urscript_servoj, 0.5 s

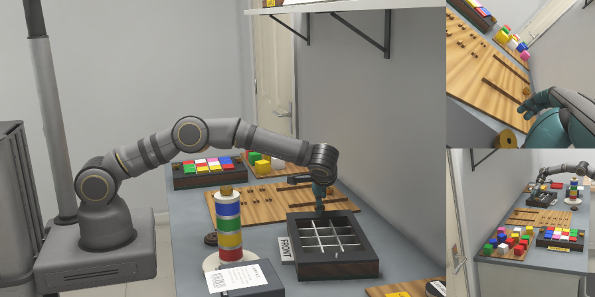R joints 6 60 -19 50 66 77 -103, 627 -7 985, 7 16 -98, 37 91 18, 65, tips 12 -1 104, 18 77 105, 3 77 105. Torso joints 595. Base. Camera 222 -1111 1493, 13 95 -28, 99 -16 -7
servoj([0.1055, 1.0536, -0.3388, 0.8741, 1.1584, 1.3518, -1.8010])
rq_move(50)
set_thumb([0.012, -0.001, 0.104])
set_index([0.018, 0.077, 0.105])
set_middle([0.003, 0.077, 0.105])
set_torso([0.595])
set_base([0.000, 0.000, 0.0000])

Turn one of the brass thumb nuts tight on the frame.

servoj([0.0361, 1.0611, -0.4380, 0.8360, 1.0604, 1.3536, -1.7180])
rq_move(56)
set_thumb([0.013, 0.001, 0.105])
set_base([0.000, 0.000, -0.0001])
